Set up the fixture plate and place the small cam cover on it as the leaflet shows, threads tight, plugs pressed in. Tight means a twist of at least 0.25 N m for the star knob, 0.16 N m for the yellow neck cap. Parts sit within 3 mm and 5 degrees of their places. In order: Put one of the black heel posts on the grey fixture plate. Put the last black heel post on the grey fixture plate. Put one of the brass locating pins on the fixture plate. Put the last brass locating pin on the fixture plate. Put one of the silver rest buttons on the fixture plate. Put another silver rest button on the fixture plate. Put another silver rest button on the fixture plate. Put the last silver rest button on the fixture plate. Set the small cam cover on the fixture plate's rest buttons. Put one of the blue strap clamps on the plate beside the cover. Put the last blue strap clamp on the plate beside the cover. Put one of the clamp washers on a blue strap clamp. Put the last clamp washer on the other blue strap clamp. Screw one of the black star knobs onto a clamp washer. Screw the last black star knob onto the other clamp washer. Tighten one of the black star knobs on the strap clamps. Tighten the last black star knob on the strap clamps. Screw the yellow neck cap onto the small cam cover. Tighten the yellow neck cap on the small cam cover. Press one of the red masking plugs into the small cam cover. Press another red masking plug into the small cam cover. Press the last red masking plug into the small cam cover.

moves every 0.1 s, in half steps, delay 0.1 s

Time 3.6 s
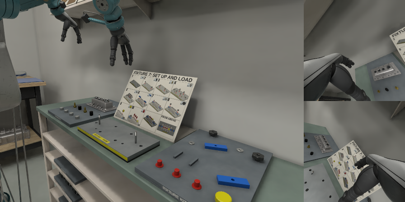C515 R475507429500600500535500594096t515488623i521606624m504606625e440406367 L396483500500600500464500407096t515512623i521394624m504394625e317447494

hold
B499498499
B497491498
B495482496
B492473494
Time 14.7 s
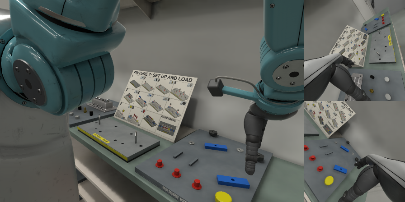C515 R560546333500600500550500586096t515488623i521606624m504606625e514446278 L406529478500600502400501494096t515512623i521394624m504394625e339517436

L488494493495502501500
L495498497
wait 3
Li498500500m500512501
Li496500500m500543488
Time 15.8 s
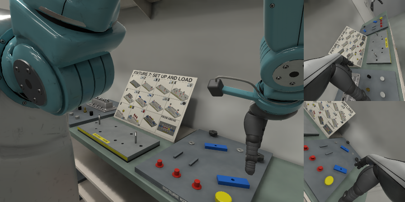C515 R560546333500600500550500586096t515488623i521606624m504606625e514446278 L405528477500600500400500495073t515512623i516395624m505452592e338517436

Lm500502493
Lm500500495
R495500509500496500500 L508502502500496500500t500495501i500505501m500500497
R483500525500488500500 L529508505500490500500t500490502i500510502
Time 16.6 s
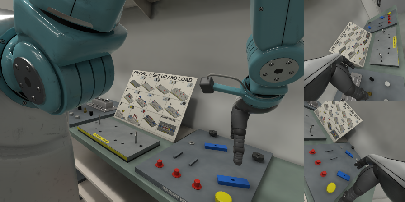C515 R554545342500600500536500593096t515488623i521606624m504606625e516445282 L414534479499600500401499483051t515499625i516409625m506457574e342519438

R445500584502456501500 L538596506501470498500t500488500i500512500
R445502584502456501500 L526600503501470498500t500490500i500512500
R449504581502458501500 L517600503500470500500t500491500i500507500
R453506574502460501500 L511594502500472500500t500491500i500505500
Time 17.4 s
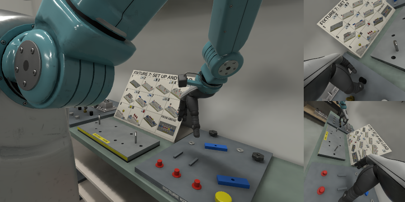C515 R534548373500600500480501598096t515488623i521606624m504606625e528448303 L425570481500600500415500447018t516478624i516433624m506457574e342533433

R501500503 L500502500500500500500t499502501i499494502m500500501
Lt499502501i499496501
R500500500 L500500500
Lt500501500
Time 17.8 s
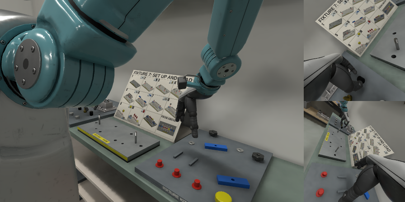C515 R534548374500600500478500598096t515488623i521606624m504606625e529449304 L425572481500600500416500445016t515475624i515432626m506457574e342534433

hold
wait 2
L499510502
L499518502
L499524502
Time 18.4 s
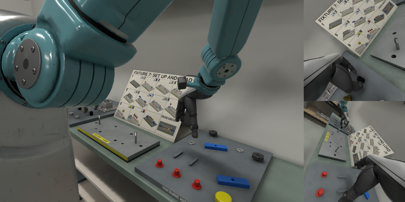C515 R534548374500600500478500598096t515488623i521606624m504606625e529449304 L425574481500600500416500445017t515476624i515430626m506457574e342534433

L500522500
L500514500
L500504500
hold
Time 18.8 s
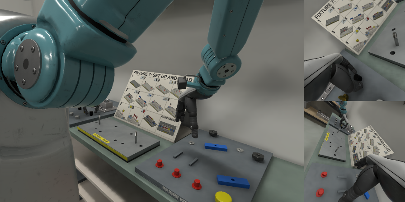C515 R534548374500600500478500598096t515488623i521606624m504606625e529449304 L425577481500600500416500445017t515476624i515430626m506457574e342535432

hold
Lt500497500i500503500
Lt500495500i500506500
Lt500495500
Lt500495500i500506500
Lt500496500i500506500
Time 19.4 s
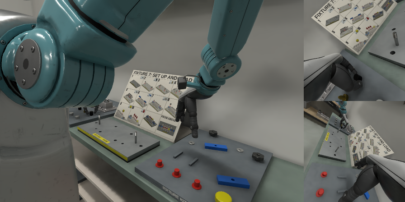C515 R534548374500600500478500598096t515488623i521606624m504606625e529449304 L425577481500600500416500445010t515471624i515436626m506457574e342535432

Lt500496500i501506500
Lt500499499i500503499
Lt500494498i501507497m500500499
Lt501489497i502511496m500500497
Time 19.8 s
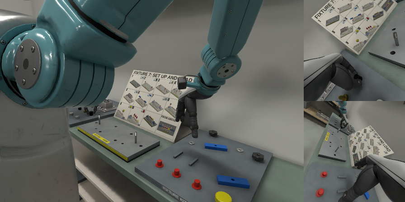C515 R534548374500600500478500598096t515488623i521606624m504606625e529449304 L425577481500600500416500445007t515470625i515439626m506457574e342535432

Lt501486496i502513496
L500498500m500500497
L500484500m500500497
L502466497m500500497
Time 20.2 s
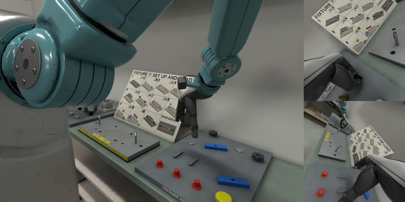C515 R534548374500600500478500598096t515488623i521606624m504606625e529449304 L425577481500600500416500445005t515468624i516440625m506456571e342535432

L513454482m500500497
L525452464
L540452442m500500497
L551458428
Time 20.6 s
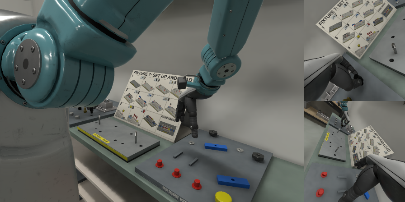C515 R534548374500600500478500598096t515488623i521606624m504606625e529449304 L428567476500600500416500445005t515468624i516440626m507456567e344533434

L556464419m500500497
L559470418
L560474417
L560476417t502488496m500499498
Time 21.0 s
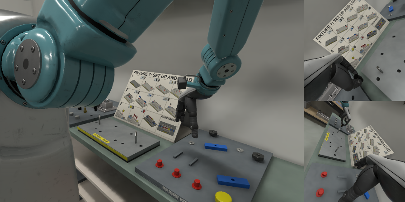C515 R534548374500600500478500598096t515488623i521606624m504606625e529449304 L440560458500600500416500445005t515468624i516440626m507456564e353535437

L561478418
L564482417e578506513
L564486417
L564488417
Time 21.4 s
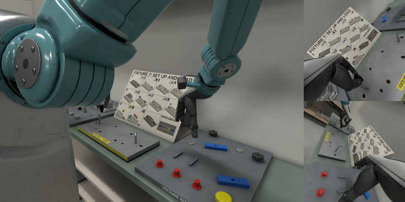C515 R534548374500600500478500598096t515488623i521606624m504606625e529449304 L452556442500600500416500445006t515468624i516440626m507455562e365537439

L566492418
L568494419
L569498420
L569500420e595496479
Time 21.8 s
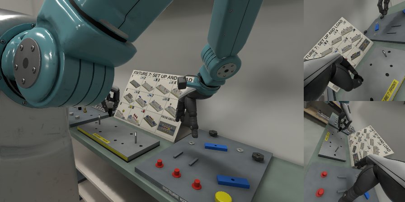C515 R534548374500600500478500598096t515488623i521606624m504606625e529449304 L466554424500600500416500445006t515468624i516440626m507455562e386538438

L570506423e585474484
L572514426e579454490
L575526435e574452487
L574538443e569476473
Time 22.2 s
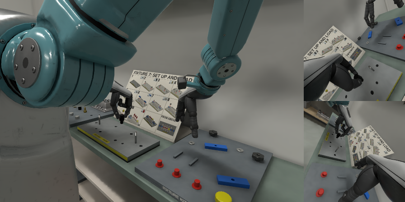C515 R534548374500600500478500598096t515488623i521606624m504606625e529449304 L481555408500600500416500445006t515468624i516440626m507455562e405533434

L568550463e549504466
L557556482
L538548499
L519534507
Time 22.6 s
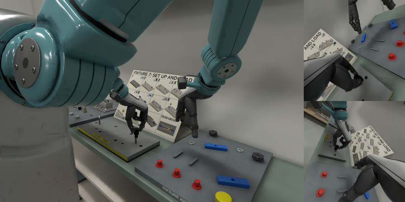C515 R534548374500600500478500598096t515488623i521606624m504606625e529449304 L496565399499600500416500445006t515468624i516440626m507455562e417532428

L508518507
hold
hold
hold
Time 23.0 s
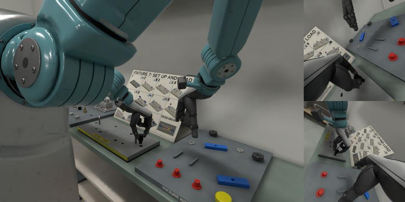C515 R534548374500600500478500598096t515488623i521606624m504606625e529449304 L499570400500600500416500445006t515468624i516440626m507455562e417534427

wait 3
L500504500
L501508503
L502510504
L501510503
